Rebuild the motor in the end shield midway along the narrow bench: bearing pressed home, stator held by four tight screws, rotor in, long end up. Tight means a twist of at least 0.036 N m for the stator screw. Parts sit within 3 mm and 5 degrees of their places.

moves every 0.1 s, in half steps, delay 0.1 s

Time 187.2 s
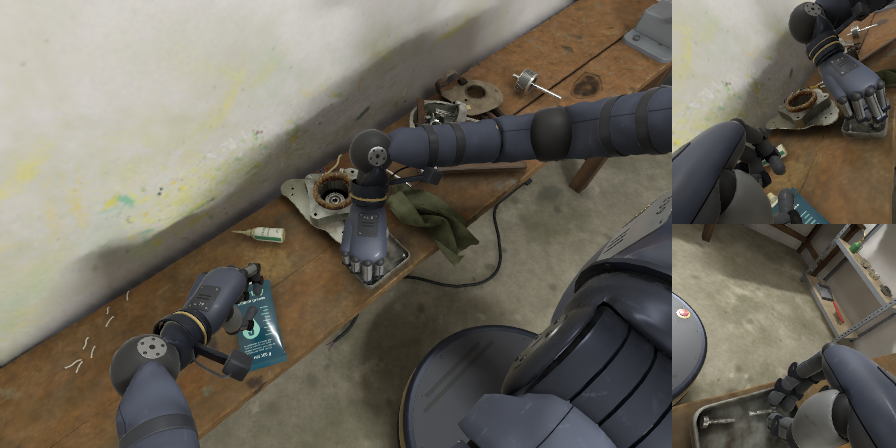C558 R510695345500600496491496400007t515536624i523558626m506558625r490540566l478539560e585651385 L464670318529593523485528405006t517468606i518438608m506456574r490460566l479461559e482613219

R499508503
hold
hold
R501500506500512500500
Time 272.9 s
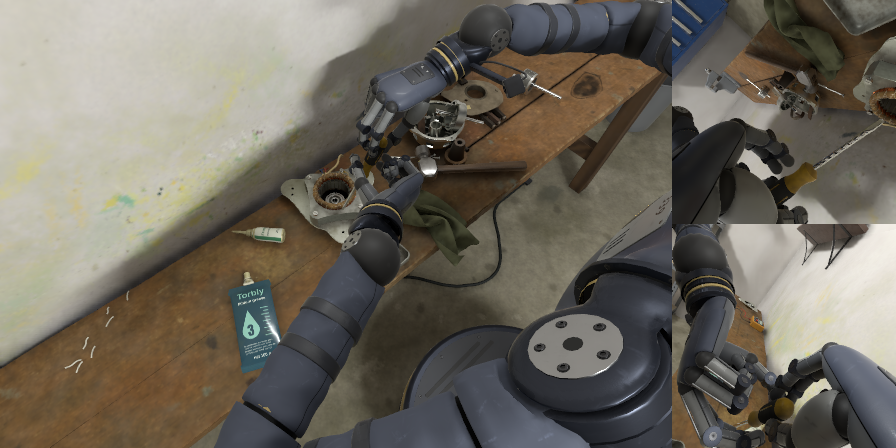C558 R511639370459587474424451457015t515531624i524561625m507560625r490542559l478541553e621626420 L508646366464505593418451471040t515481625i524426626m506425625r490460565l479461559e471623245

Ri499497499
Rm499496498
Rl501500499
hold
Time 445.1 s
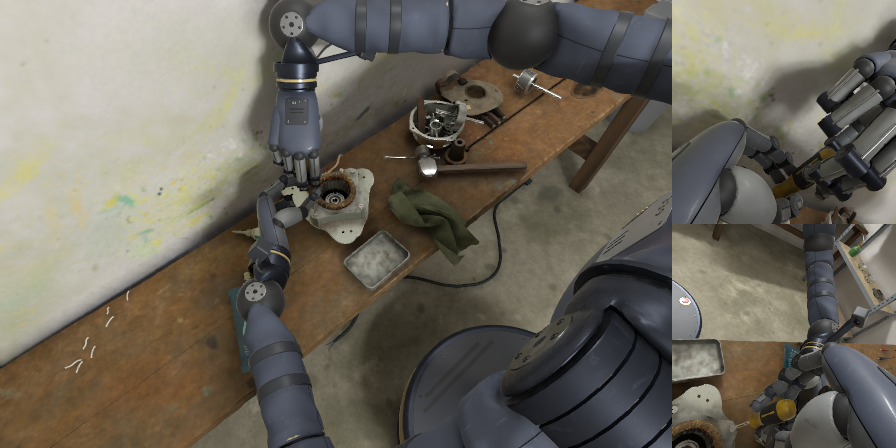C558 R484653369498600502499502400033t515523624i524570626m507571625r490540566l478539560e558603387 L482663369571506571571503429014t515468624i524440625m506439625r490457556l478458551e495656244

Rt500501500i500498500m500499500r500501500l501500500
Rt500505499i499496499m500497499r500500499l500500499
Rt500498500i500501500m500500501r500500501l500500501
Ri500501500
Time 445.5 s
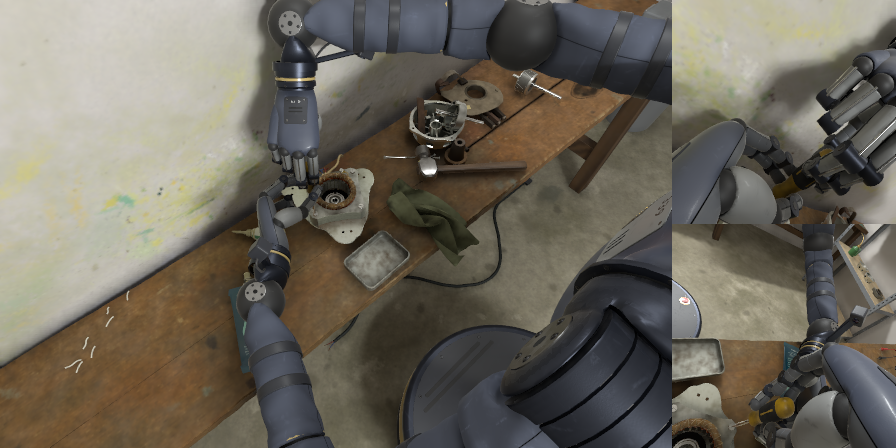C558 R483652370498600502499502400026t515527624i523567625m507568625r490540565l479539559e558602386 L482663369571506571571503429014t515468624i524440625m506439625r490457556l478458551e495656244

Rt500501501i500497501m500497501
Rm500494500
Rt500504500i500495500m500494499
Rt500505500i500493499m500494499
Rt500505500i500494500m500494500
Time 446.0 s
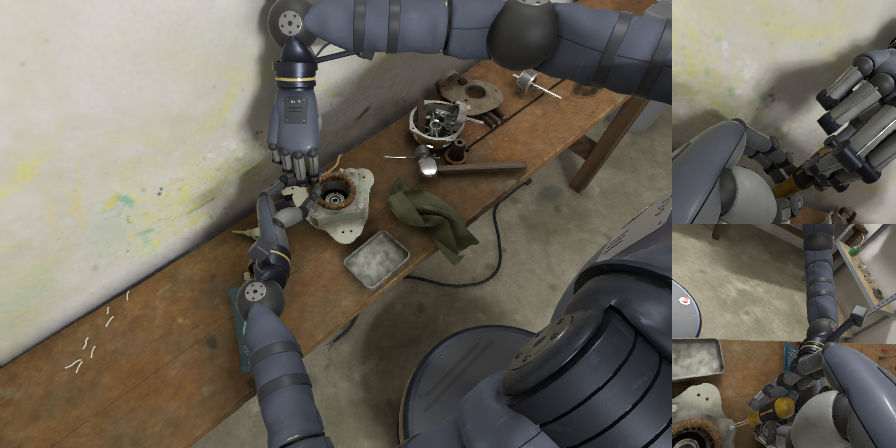C558 R483652370498600502499502400019t515529624i523563626m507563625r490540566l479539560e558602386 L482663369571506571571503429014t515468624i524440625m506439625r490457556l478458551e495656244

Rt500501500i500499500m500499500
Rt500504499i500499499m500499499l500500499
Rt501508497i499497498m499497498r500500498l500500498
Rt501511496i499494498m499495497r500500497l501500497
hold
Rt500510497i499493498m500495498r500500497l501501497
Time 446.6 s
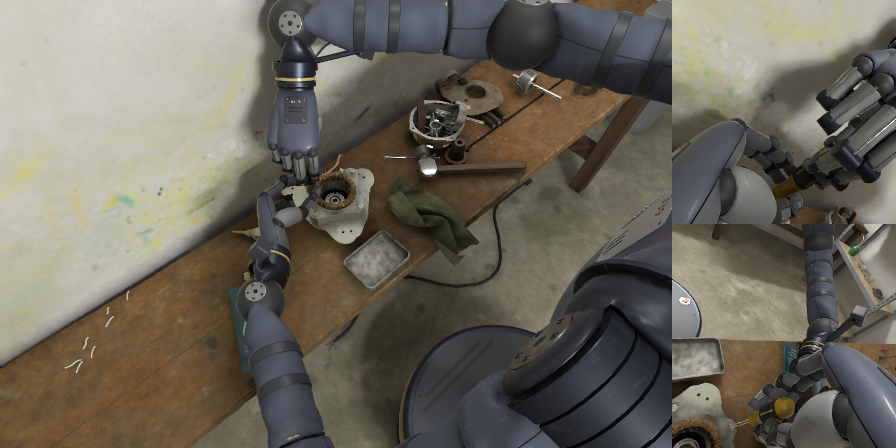C558 R483652370498600502499502400014t515531624i524561625m506560625r490540563l479539557e558602386 L482663369571506571571503429014t515468624i524440625m506439625r490457556l478458551e495656244

Rr500500497
Rl500500498
Rr500500497l500500498 Lt499492498i499505499m500504498
Lt500497499i500502499m500502499
Rr500501497l500501498 Lt500501500i500499500m500499500
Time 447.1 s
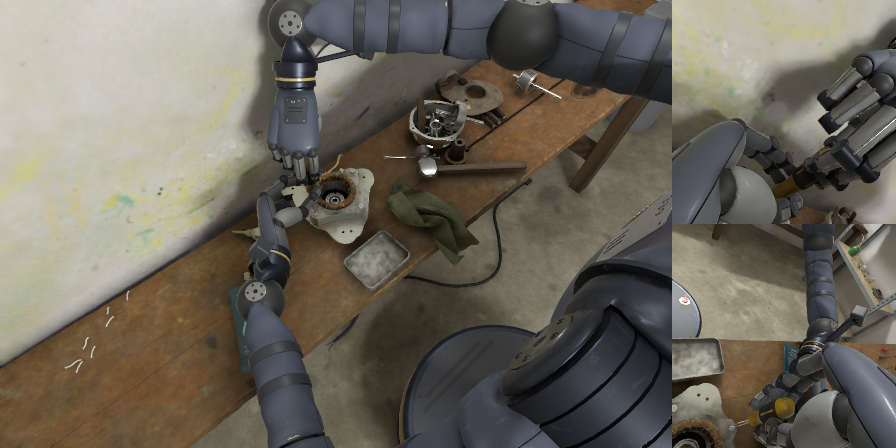C558 R483652370498600502498502400014t515531624i524561625m506560625r490540559l479540554e558602386 L482663369571506571571503429014t515469624i524440625m506439625r490457556l478458551e495656244

Lt500502500i500498500m500498500
Lt500503500i500496500m500496500
Rr499501499l500501499 Lt500504500i500496500m500496500
Lt500505500i500494500m500494500r500502503l500501504
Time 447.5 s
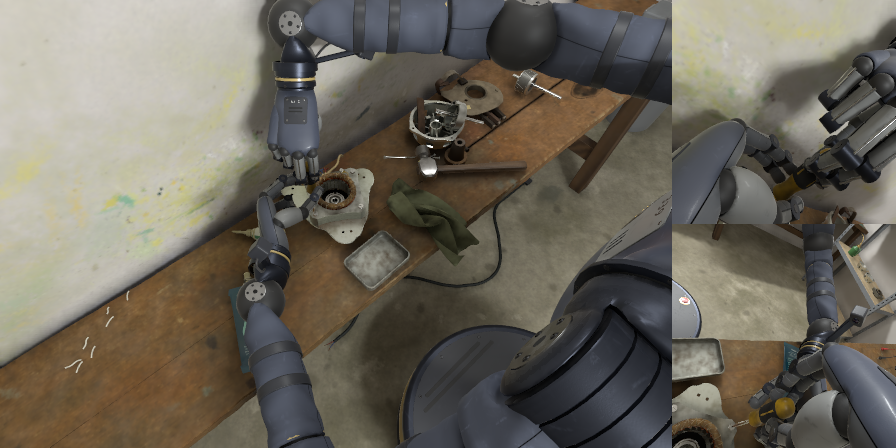C558 R483652370498600502499502400014t515531624i524561625m506560625r490541557l479541552e558602386 L482663369571506571571503429021t515472624i524436625m506435625r490457556l478458551e495656244

Lt500503500r500503504l500501503
Rr500501499l500501499 Lr500501504l501502506
Lr500501506l500500503
Ll500499503
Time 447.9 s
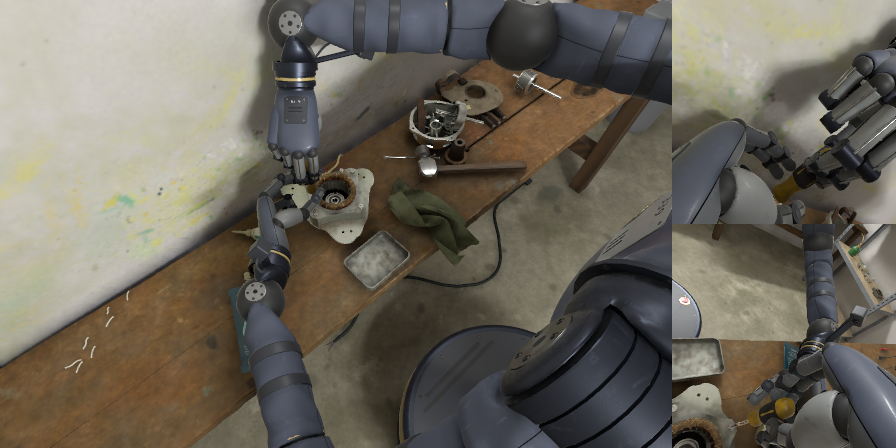C558 R483652370498600502499502400014t515531624i524561625m506560625r490542556l478542551e558602386 L482663369571506571571503429029t515475624i524431625m506431625r490459561l478460556e495656244

Lr500501505l500500502
Lr500500502
R502500499 Lr500500502
R504500498500506500500 Ll501500501
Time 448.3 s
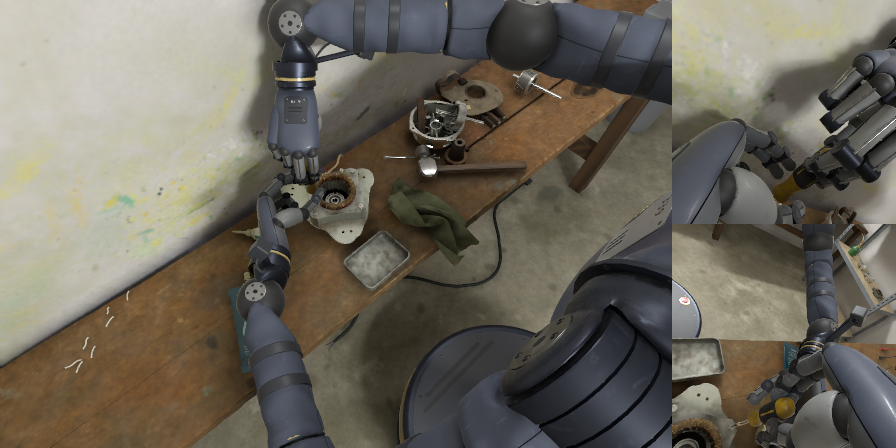C558 R483652369498600502499502400014t515531624i524561625m506560625r490542556l478542551e558602386 L482663369571506571571503429029t515475624i524431625m506431625r490460566l478460558e495656244

R504500498501534502500 Ll501500501
R503500501499564503500t502510497r500501499e562510584
R504500505497582503500 Ll500501501
R506500504497588503500
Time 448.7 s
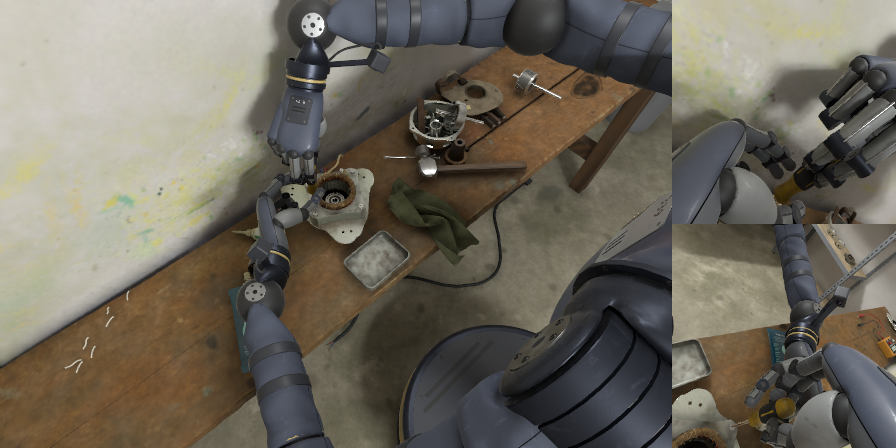C558 R484652370498600503460502408014t515531624i524560625m506560625r490543556l478542551e569604400 L483663369571506571571503429029t515475624i524431625m506431625r490460566l479460559e495656244

R504502500497590503500e561470561
R504502498497584503500
R504502498496576502500
R503502497496570502500
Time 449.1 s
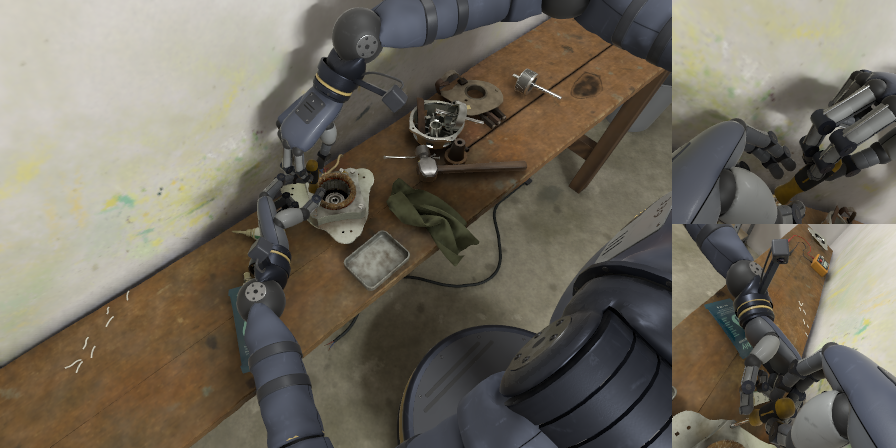C558 R484653370498600503414500448014t515531624i524560625m506560625r490543556l478542551e579596410 L483663369571506571571503429029t515475624i524431625m506431625r490460567l478461560e495656244

R501502497498570501500e507482506
R501502497498572501500e500520500 Le501498502
R501502497499576503500e492552492
R499502498499588503500
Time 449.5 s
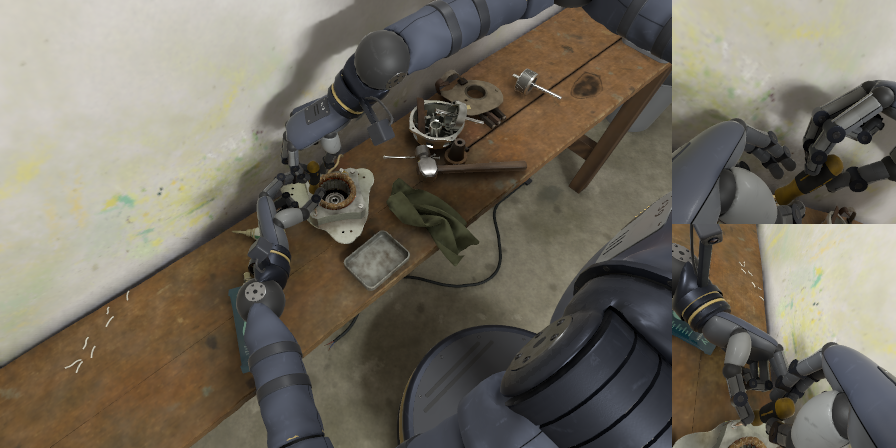C558 R485653369498600502400498499014t515531624i524560625m506560625r490543556l478542551e579599410 L482663369571506571571503429029t515475624i524431625m506431625r490460567l478461560e495656244

R498502496498600501500
R496502495498606501500
R496502495498608501500
R497502497500610500500
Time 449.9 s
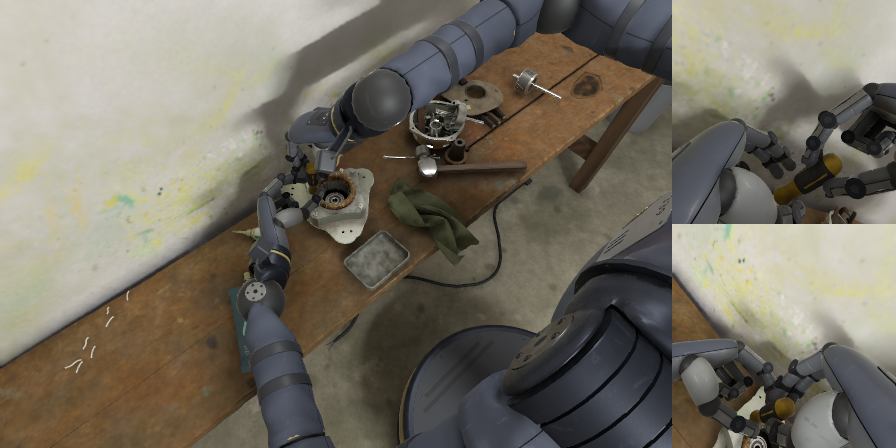C558 R484653368497600501426497567014t515531624i524560625m506560625r490543556l478542551e569602400 L482663369571506571571503429029t515475624i524431625m506431625r490460567l478461560e495656244

R499502498500610500500e431498414
R499500498498608501500
R499500498500598500500e448496414
R500502500499560498500
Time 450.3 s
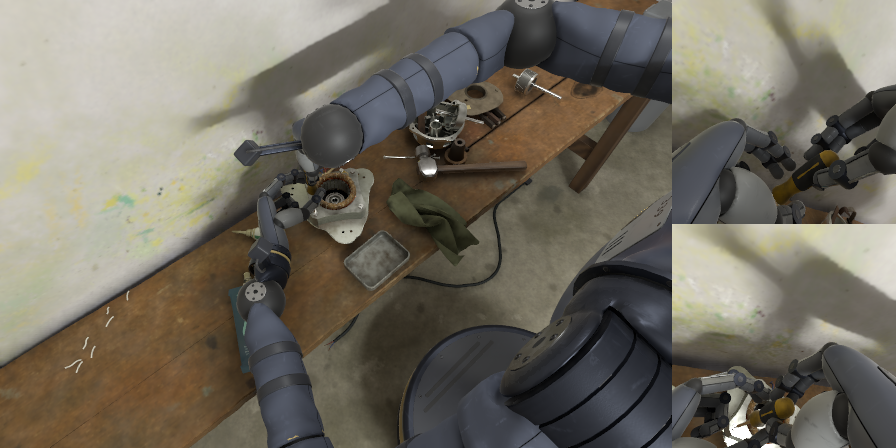C558 R483653368497600502494497600014t515531624i524560625m506560625r490543556l478542551e556602383 L482663369571506571571503429029t515475624i524431625m506431625r490460567l478461560e495656244

R502500506e490490482
Re497490499
hold
hold
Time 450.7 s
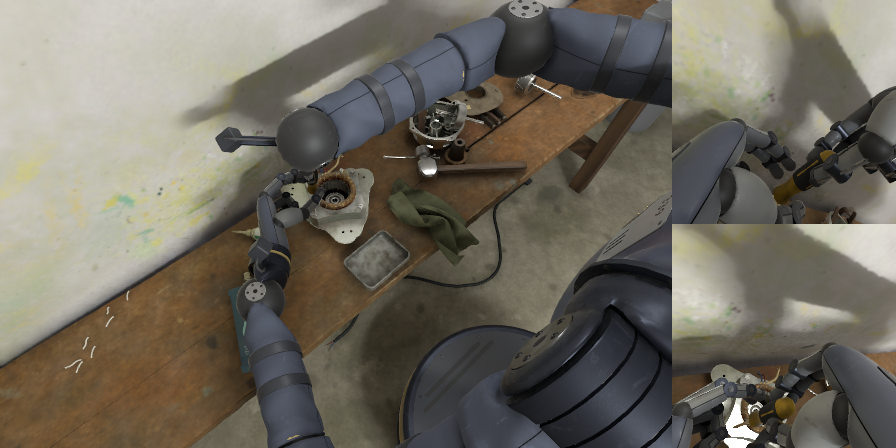C558 R484653369498600503503497600014t515531624i524560625m506560625r490543556l478542551e555601381 L483663369571506571571503429029t515475624i524431625m506431625r490460567l478461560e495656244

hold
Lt500495500i500505500m500505500
hold
Lt500495500i500505500m500505500
